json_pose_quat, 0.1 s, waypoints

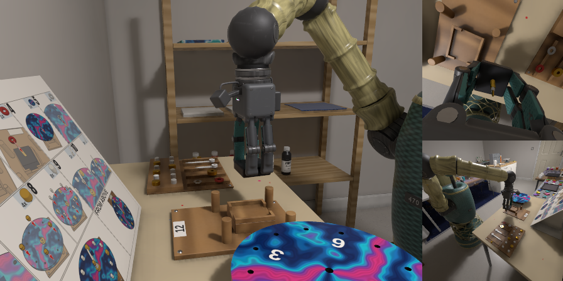R 677 61 97, -1 -1 -100, 0 -100 1, 55. Camera 889 598 284, -23 -94 -25, -97 24 -2
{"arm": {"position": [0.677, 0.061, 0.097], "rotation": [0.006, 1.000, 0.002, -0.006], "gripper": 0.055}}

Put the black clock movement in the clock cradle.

{"arm": {"position": [0.689, 0.088, 0.096], "rotation": [0.005, 1.000, -0.012, -0.005], "gripper": 0.046}}
